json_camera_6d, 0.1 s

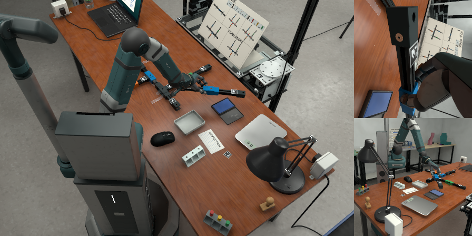R 137 -144 1565, 69 51 51, 7 -76 65, 24, tips 15 27 124, 20 67 125, 4 66 125. Base. Camera 1277, 0 -61 -79
{"arm": {"position": [0.137, -0.144, 1.565], "rotation": [-0.717, 0.415, 0.560, 0.070, -0.756, 0.651], "gripper": 0.024, "thumb": [0.015, 0.027, 0.124], "index": [0.020, 0.067, 0.125], "middle": [0.004, 0.066, 0.125]}, "base": [0.000, 0.000, 0.000]}

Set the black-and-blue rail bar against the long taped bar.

{"arm": {"position": [0.122, -0.151, 1.572], "rotation": [-0.717, 0.435, 0.544, 0.036, -0.757, 0.652], "gripper": 0.009, "thumb": [0.017, 0.058, 0.112], "index": [0.020, 0.045, 0.118], "middle": [0.004, 0.053, 0.120]}, "base": [0.000, 0.000, -0.001]}
